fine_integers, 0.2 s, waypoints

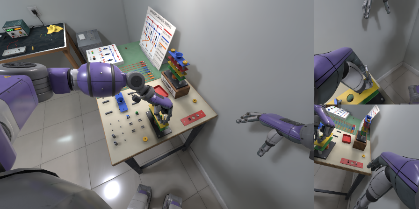R 328 -249 201, -8 16 -98, 91 42 0, 96, tips 15 -12 123, 21 106 124, 4 106 125, -13 107 122. L 349 58 118, -38 -18 -91, -42 91 0, 2, tips 15 -34 124, 16 -57 126, 7 -45 63, -10 -42 56. Base. Camera 93 20 605, 56 16 -82, 27 -96 0
32847,-24864,20082,-16065,-25224,-1362,9600,1497,-1207,12305,2108,10567,12423,398,10634,12532,-1252,10671,12162,34942,5762,11772,5849,-26547,1294,169,1521,-3405,12390,1592,-5673,12556,655,-4476,6253,-987,-4230,5589,0,0,0

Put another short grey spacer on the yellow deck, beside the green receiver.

32874,-24869,20106,-16066,-25224,-1366,9600,1492,-1200,12307,2112,10562,12425,393,10631,12533,-1256,10666,12164,34903,5758,11381,5855,-26564,1288,0,1649,-4685,11973,1797,-4396,12075,652,-4472,6235,-983,-4154,5659,-5,3,0
